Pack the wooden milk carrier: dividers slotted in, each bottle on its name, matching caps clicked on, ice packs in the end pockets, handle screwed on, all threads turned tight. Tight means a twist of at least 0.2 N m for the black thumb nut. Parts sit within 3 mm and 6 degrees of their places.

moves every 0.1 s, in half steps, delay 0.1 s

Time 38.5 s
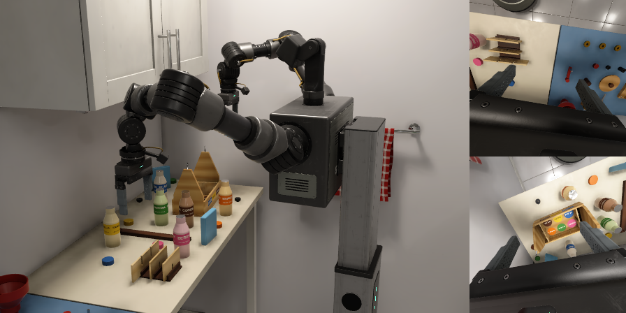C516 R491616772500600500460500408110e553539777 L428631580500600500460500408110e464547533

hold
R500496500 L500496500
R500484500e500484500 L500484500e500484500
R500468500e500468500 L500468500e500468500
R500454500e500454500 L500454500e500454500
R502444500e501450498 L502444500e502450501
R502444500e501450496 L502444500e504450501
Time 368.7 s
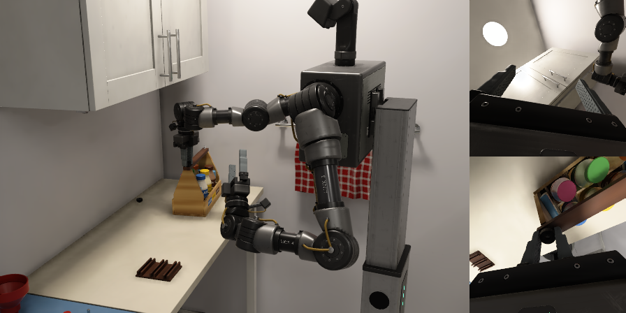C516 R449651744500600501554500584025e517597721 L498609623502423564474562574110e559648545

hold
hold
R502498501500498500511
hold
hold
R500500500
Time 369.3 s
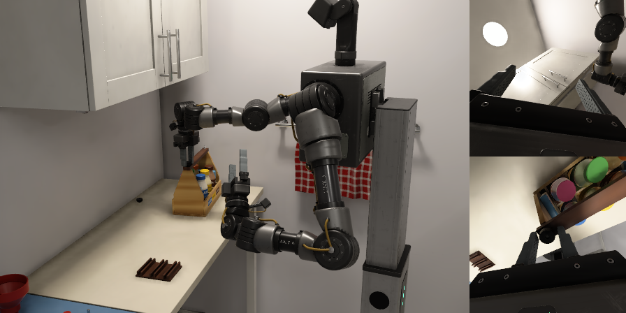C516 R449651744500600501554500584036e517597721 L498609623503423564474562574110e559648545

R500502500500494498500
R498504500500480500500
R500504500500452500500
R500502500500418500500e516536515
R502500500500394500500
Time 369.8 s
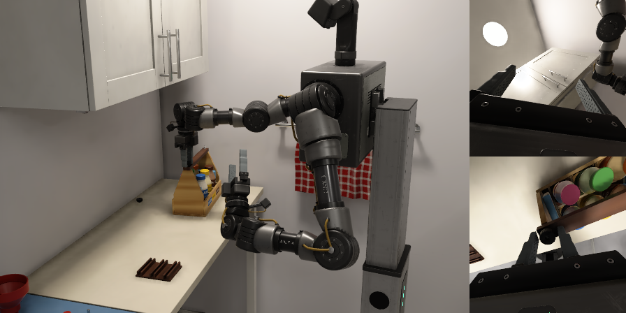C516 R449652744500600501534499594036e517598721 L498609623502423564474562574110e559648545

R502500500498384500500
R500500500498384500500
R498500500500384500500
R500500500500384500500
R502500500500384500500
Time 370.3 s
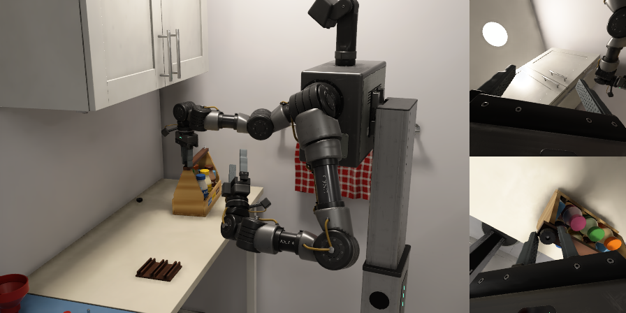C516 R449652744500600501440499580036e522606725 L498609623503423564474562574110e559648545

R500500502498384500500
R500502500498384500500
R500500500498384500500
R500500500500384500500
R500498500500384500500
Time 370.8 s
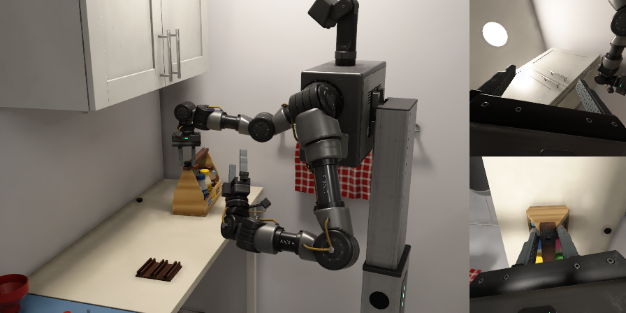C516 R449652744500600500400500502036e524609726 L498609623503423564474562574110e559648545

R500498500500384500500
R500498500500384500500
R500500500500384500500
R500500500500384500500e491476516
R500500500498384500500
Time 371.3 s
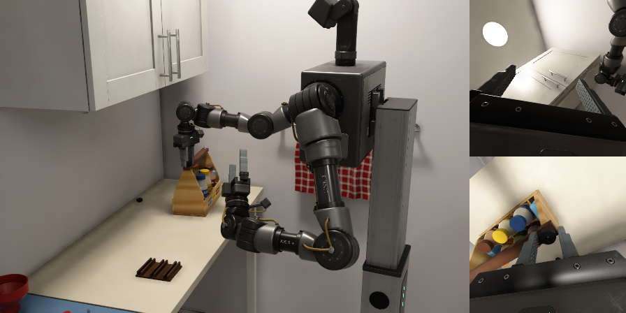C516 R449652744500600500445500416036e523608728 L498609623502423564474562574110e559648545

R500498500498406499500
R502500500500448498500
R502500500500482500500
hold
R500500500500502500464
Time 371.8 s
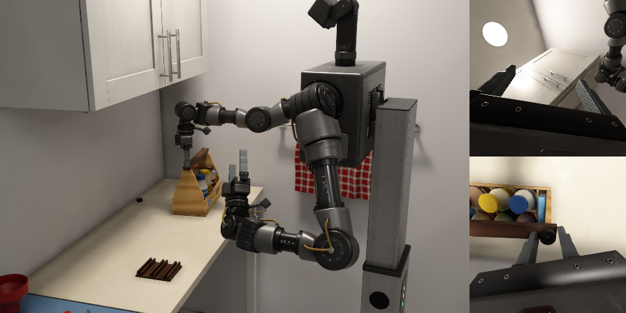C516 R449652744500600500507500400036e521603731 L498609623502423564474562574110e559648545

hold
hold
hold
R500500500500520500500
R500500500500560500500
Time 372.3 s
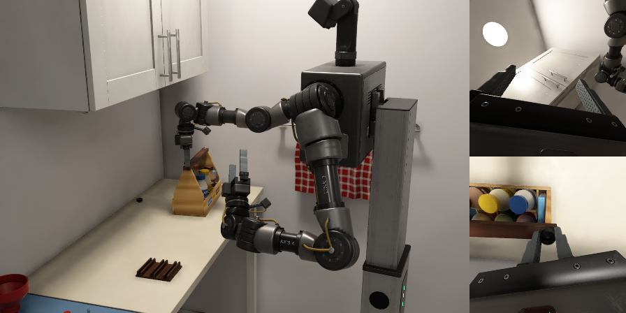C516 R449652744500600500505500400025e521603731 L498609623502423564474562574110e559648545

R500500500500596500500
R500500500500612500500
R500500500500614500500
R500500500500616500500
R500500502500614500500
